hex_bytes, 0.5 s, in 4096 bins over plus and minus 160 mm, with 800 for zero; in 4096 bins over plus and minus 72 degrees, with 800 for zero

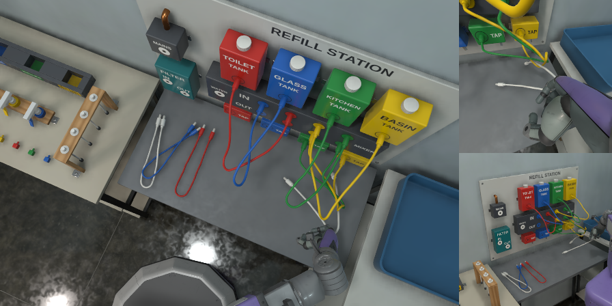R 218 1131 54, -49 85 22, 82 35 45, 7, tips 18 29 104, 18 66 105, 6 36 87, -9 32 78, -18 32 70. Base. Camera 2017, -1 97 25, 100 1 0

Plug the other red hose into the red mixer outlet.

AAE99FC616906595BFEB9800800800800800800800800800800800800800800800800800800
